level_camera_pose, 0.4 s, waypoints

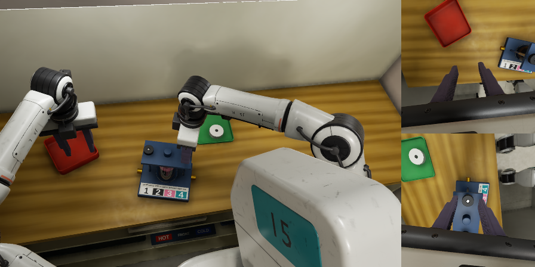R 49 802 437, 1 100 -1, -15 -1 -99, 48. L -239 775 414, 0 100 0, 97 0 26, 48. Camera 990, 9 85 53, 99 -11 0
R512700359501600499485499401048 L440694353500600500597500526048

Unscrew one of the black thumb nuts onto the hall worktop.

R512705359500600500478500402048
